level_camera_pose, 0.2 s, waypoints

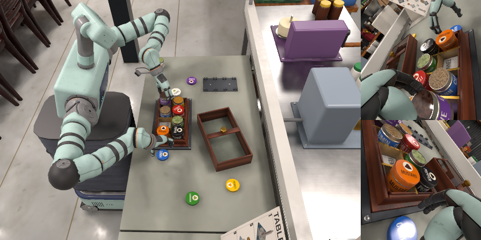R -133 1028 698, 0 100 0, 83 0 55, 72, tips 13 -3 104, 20 82 106, 5 82 105. L -125 980 971, 0 100 0, -68 0 73, 44, tips 13 -10 105, 20 -66 105, 6 -67 105. Base. Camera 1873, -4 77 64, 100 5 0
R467757424500600500583500555072t500500500i500500500m500500500 L469745493500600500432500573044t500500500i500500500m500500500 B500500500

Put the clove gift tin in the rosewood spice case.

L469745493500600500432500573029t503464488i498519495m499519494
